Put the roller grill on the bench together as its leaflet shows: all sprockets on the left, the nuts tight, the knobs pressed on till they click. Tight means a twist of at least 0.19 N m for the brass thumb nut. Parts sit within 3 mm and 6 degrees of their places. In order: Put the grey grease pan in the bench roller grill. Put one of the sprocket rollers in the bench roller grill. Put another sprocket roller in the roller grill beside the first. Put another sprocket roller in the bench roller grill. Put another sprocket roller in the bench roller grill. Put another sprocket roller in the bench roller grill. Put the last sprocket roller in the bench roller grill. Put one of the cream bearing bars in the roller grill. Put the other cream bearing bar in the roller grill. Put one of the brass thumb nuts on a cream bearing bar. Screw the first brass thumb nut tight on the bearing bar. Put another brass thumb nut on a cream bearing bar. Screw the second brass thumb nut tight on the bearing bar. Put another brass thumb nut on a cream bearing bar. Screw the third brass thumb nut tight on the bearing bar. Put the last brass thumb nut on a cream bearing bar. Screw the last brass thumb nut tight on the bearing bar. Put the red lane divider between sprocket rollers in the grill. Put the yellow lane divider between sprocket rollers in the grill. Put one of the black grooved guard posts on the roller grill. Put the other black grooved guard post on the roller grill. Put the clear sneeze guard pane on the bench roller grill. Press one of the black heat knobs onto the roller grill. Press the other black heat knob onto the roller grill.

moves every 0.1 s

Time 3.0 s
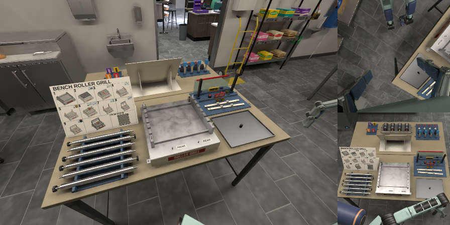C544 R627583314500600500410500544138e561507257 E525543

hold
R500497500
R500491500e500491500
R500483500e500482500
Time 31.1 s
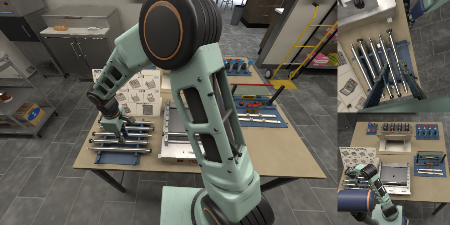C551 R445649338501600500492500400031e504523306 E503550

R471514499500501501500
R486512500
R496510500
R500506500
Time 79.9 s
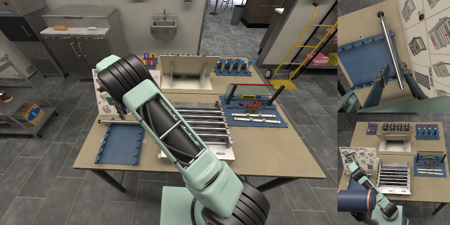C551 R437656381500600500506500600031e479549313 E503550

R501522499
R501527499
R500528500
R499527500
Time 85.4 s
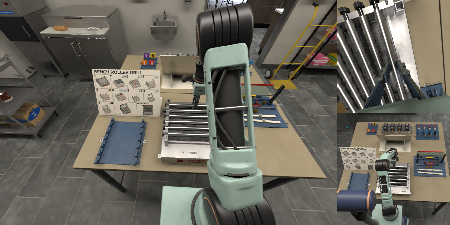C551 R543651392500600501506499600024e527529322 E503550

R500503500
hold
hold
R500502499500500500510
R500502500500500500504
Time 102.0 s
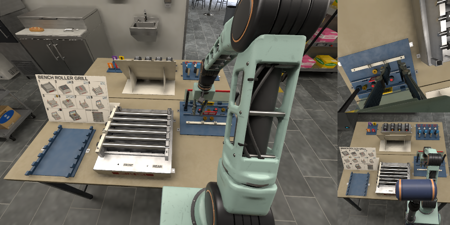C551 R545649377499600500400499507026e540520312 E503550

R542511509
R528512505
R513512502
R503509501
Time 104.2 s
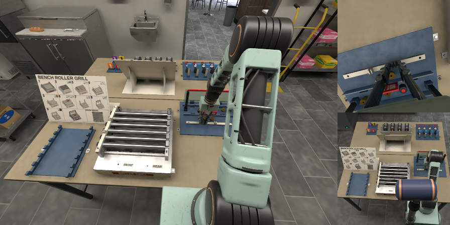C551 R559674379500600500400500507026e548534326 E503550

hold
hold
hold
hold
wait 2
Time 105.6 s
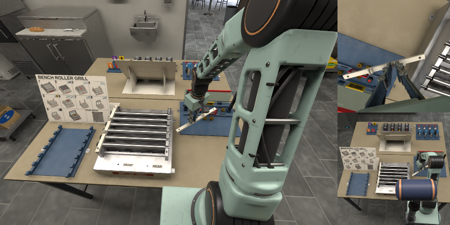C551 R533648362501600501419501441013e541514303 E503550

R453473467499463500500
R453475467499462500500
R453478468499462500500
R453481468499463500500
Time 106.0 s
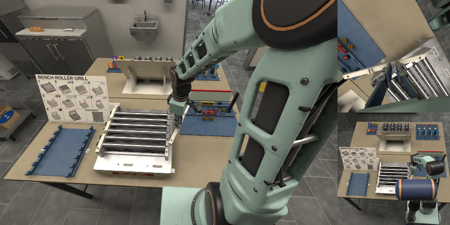C551 R513637348501600501463501407013e536508289 E503550

R460486472499469501500
R469492478499476501500
R483500489499486501500
R493507496
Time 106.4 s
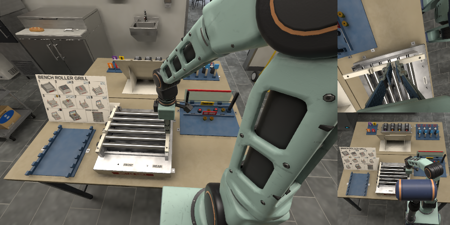C551 R502634341501600500492500400013e533506283 E503550

R499508500
R500505500
hold
R500500500
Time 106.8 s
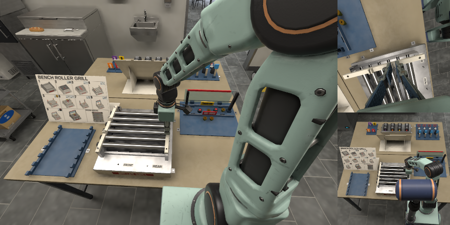C551 R501637341500600500492500400013e533506285 E503550

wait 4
R500500501
R500501501
R500503501
R500504500
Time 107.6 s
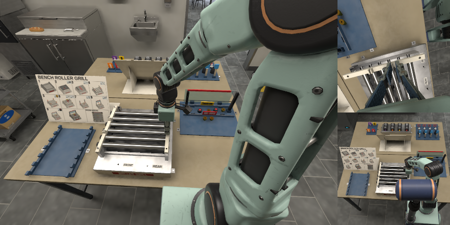C551 R501637341500600500492500400013e533507286 E503550

R500504500
R500504500
R500505500
R500505500
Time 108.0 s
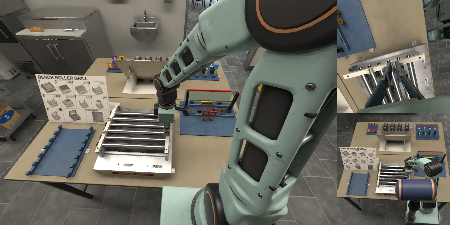C551 R501640341500600500492500400013e533507288 E503550

R500505500
R500504500
R500504500
R500504500
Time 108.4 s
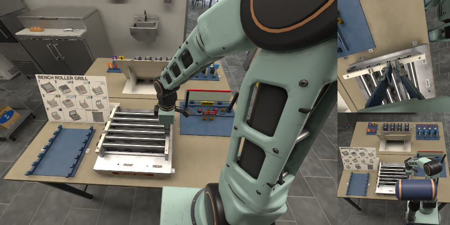C551 R501642341500600500492500400013e533508289 E503550

R500505500
R500505500
R500505500
R500504500
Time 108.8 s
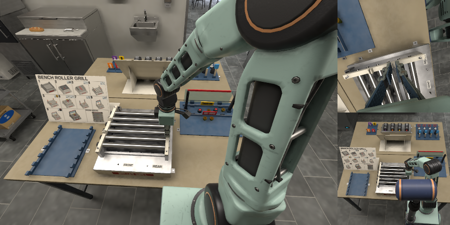C551 R501644341500600500492500400013e533509291 E503550

hold
hold
R500500500
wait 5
R500500500500500500510
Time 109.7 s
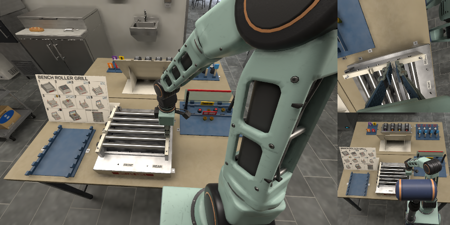C551 R501644341500600500492500400014e533509291 E503550

hold
hold
hold
R500492500
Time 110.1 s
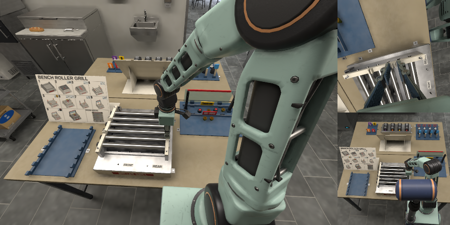C551 R501644341500600500492500400023e533509291 E503550

R500477500
R509477508500504500500
R525493522500513500500
R538508534500520500503
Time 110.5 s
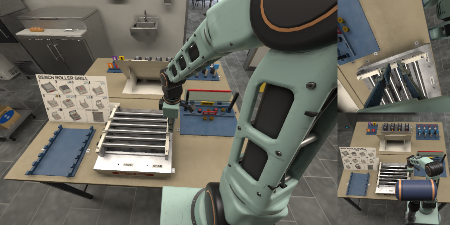C551 R508638347500600500480500402023e534507288 E503550

R542512539500522500500
R543512540500523500500
R545512541500524500500
R545512541501524500503
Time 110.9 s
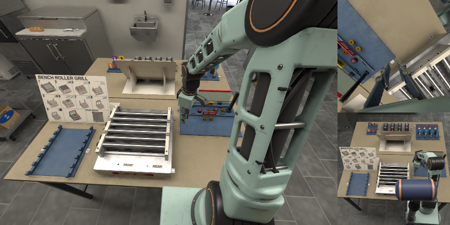C551 R528643364500600499448499415028e540512300 E503550

R545511541501524500500
R544511540501524500500
R544512540501523499500
R544512541501524499500
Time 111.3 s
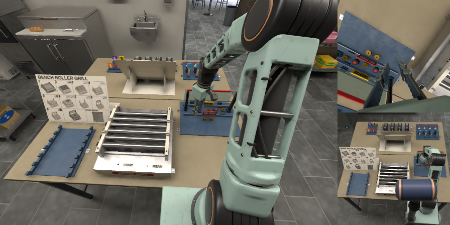C551 R547648381500600500422499438029e546520312 E503550

R544512541501524500500
R545512540501523500504
R544512540501523499500
R540512536501521499500
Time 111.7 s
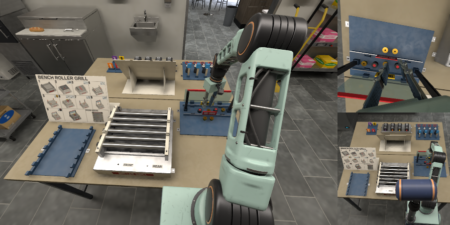C551 R567653398500600500405500469033e553533324 E503550

R530514528501516500500
R518513517501510500500
R507512507
R500508501
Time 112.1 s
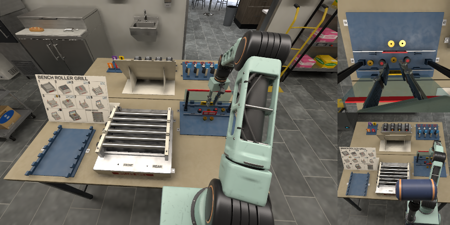C551 R573659403499600500402499480033e556542331 E503550

R499505500
hold
R500502500
hold
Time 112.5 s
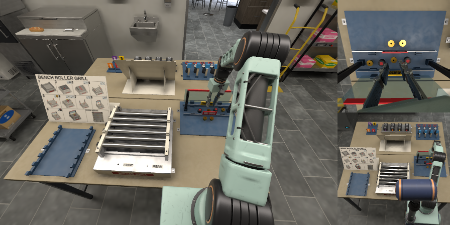C551 R573660404500600500402500480033e556543331 E503550

hold
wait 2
R499509499
R500518499500501500500
R500524500
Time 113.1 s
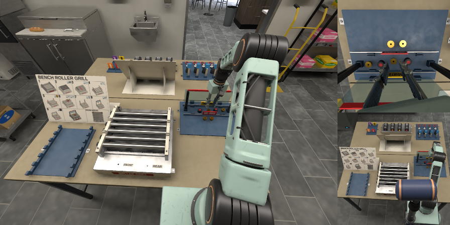C551 R573664403500600500402500481033e556544332 E503550

R500524500
R500525500
R500522500
R500514500
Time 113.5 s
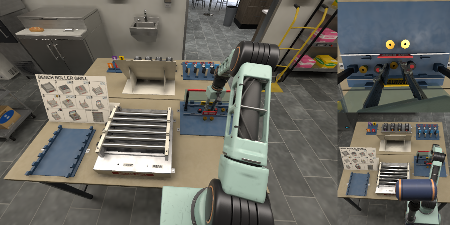C551 R573673403500600500402500481033e557550335 E503550

hold
hold
R500499500500500500481
R500500500
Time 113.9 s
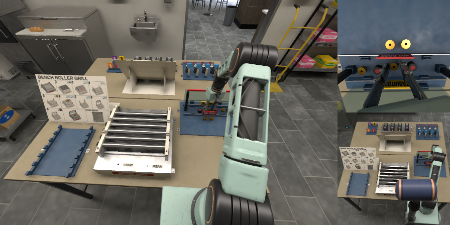C551 R573675403500600500402500481033e557551336 E503550

hold
hold
hold
hold
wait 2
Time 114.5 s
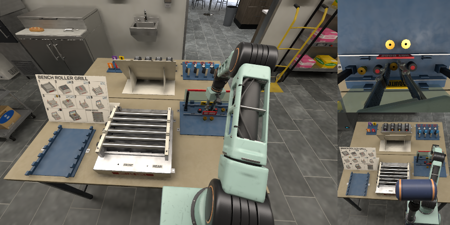C551 R573675403500600500402500481024e557551336 E503550

R500484500
R498468499500498500500
R489460496500486500500
R479464493499473499500
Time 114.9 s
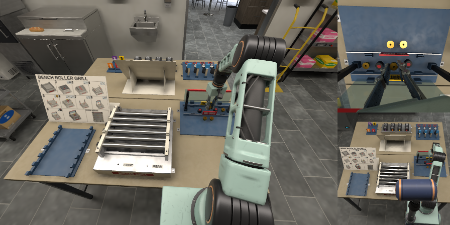C551 R571664403500600501404500473024e556544332 E503550

R473473492499466499500
R469481491500463500500
R470486490500462501500
R470487490500462500500
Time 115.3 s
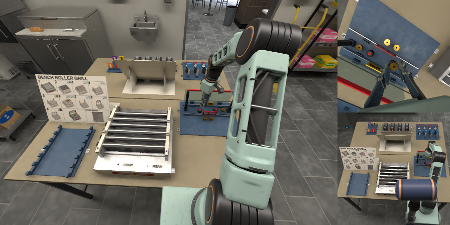C551 R559655399500600501432501427024e554535326 E503550

R470487491499463500500
R470487491499463500500
R471487490500463500500
R470487490500462501500
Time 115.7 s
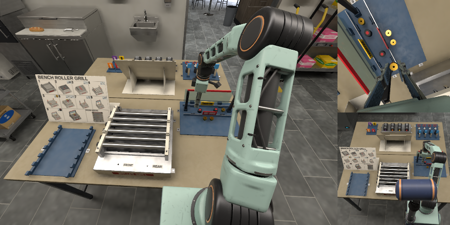C551 R546649395501600500481501402024e552530322 E503550

R470486490500462500500
R470487491499463500500
R470487491499463500500
R471487491500463500500
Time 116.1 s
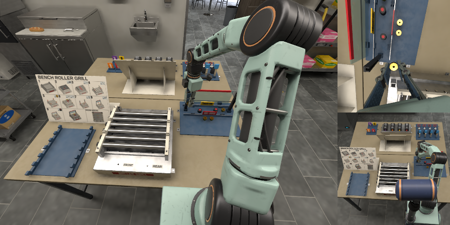C551 R533644391501600500537500407024e551527319 E503550

R471487490500463501500
R470486490500462501500
R470487491500463500500
R470487490500462500500
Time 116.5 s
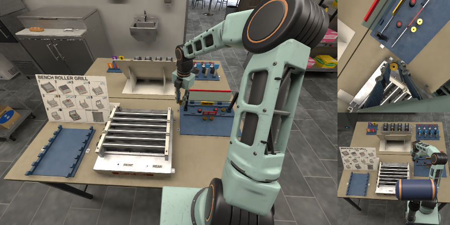C551 R521638388500600501577500436024e550525316 E503550

R470487490499462500500
R472488491500464500500
R475491492500469500500
R479496493500475500500
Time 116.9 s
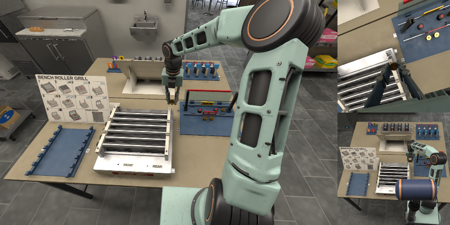C551 R507633383501600500600499491024e549524316 E503550

R488503497499485500500
R496508499
R500508500500499501500
R501504500
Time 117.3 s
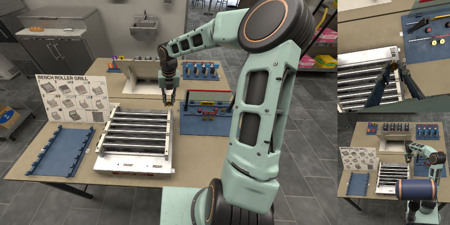C551 R504635382500600500600500505024e549526318 E503550

R501501500
R500501500
hold
hold
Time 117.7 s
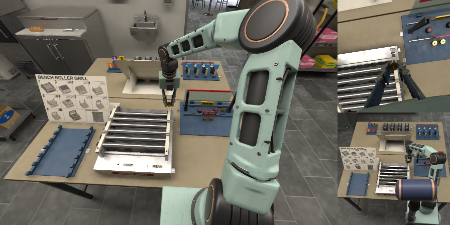C551 R504636382500600500600500505024e549526318 E503550

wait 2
R500501500
R500502500
R500504500
R500505500
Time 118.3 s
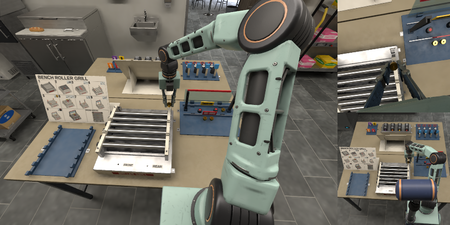C551 R504637383500600500600500505024e549526318 E503550

R501506500
R501506500
R500505500
R500505500
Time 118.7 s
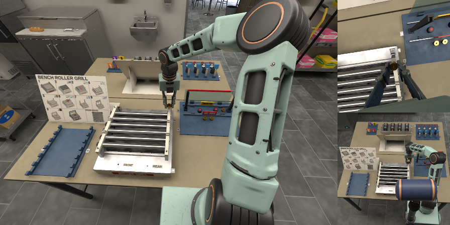C551 R504639383500600500600500505024e549527319 E503550

R500505499
R500506500
R500506500
R500505500
